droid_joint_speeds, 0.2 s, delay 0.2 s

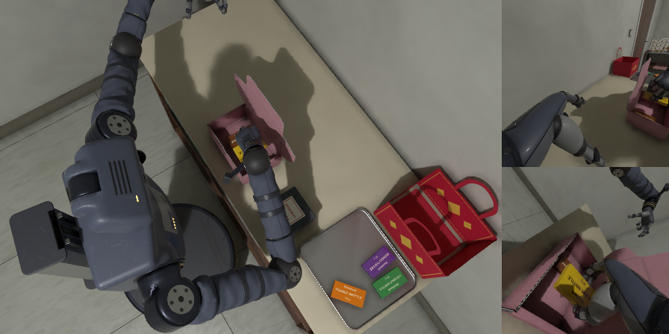R joints 57 9 -66 107 53 -72 -21, 433 140 889, 35 7 -93, -14 99 3, 47, tips 15 15 124, 24 77 125, 6 77 125, -10 43 56, -22 42 51. L joints 48 65 4 48 99 -109 -32, 463 570 1029, -8 -59 -81, -91 37 -18, 96, tips 15 12 123, 23 -106 124, 6 -106 125, -10 -40 66, -21 -39 59. Torso joints 628. Base. Camera 235 -282 2054, 13 29 -95, 91 -41 0

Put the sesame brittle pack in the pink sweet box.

[-0.28, 0.05, -0.19, -0.23, -0.21, 0.38, -0.20, 0.66, 0.000, 0.000, 0.000, 0.000, 0.000, 0.000, 0.000, 0.000, 0.000, 0.000, 0.000, 0.000, 0.000, 0.000, 0.000, -0.01, 0.00, 0.01, 0.00, 0.00, 0.00, 0.00, 0.00, 0.000, 0.000, 0.000, 0.000, 0.000, 0.000, 0.000, 0.000, 0.000, 0.000, 0.000, 0.000, 0.000, 0.000, 0.000, 0.001, 0.000, 0.000, 0.00]
